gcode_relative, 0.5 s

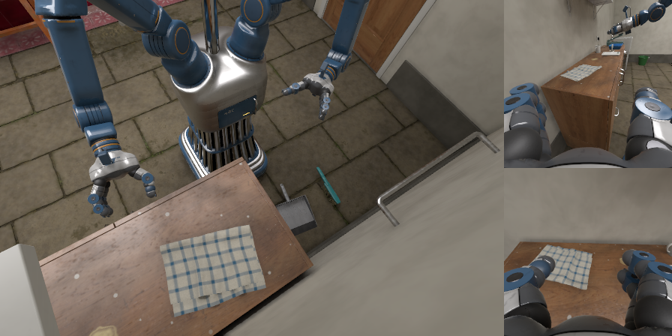R 453 -469 1062, 95 -9 -29, -8 -100 3, 83, tips 0 -54 116, 15 52 117, -15 52 117. L 394 127 996, 38 -92 -7, -92 -38 -3, 115, tips 0 72 116, 15 -71 117, -15 -71 117. Camera 742 -346 1675, -31 26 -91, 52 85 7

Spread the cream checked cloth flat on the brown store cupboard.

T1 G91 G1 X88.5 Y-16.7 Z-66.1 A-3.8 B12.1 C5.0 S42.5
T1 M100 (thumb) 0.0 16.5 -0.3
T1 M100 (index) 0.0 -16.2 -0.3
T1 M100 (middle) 0.0 -16.2 -0.3
